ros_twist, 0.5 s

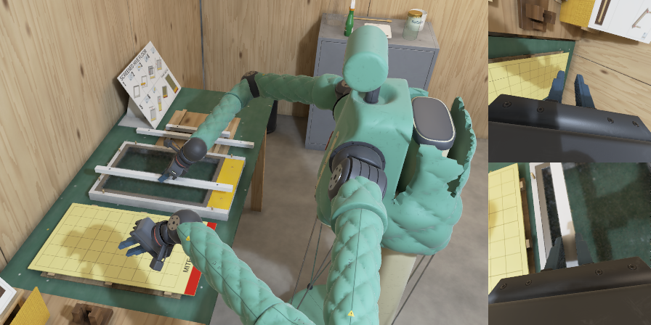R 765 -62 100, 67 -1 -75, -1 -100 0, 21. L 663 470 305, 82 0 -58, 58 0 82, 20. Base. Camera 217 1207 1244, 14 -77 -62, -98 -19 2

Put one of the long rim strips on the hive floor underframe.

right_twist: {linear: {x: 0.006, y: 0.128, z: -0.035}, angular: {x: 0.00, y: 0.00, z: 0.00}}
right_gripper: {position: 0.010}
left_twist: {linear: {x: 0.000, y: 0.000, z: 0.000}, angular: {x: 0.00, y: 0.00, z: 0.00}}
left_gripper: {position: 0.020}
cmd_vel: {linear: {x: 0.000, y: 0.000}, angular: {z: 0.000}}
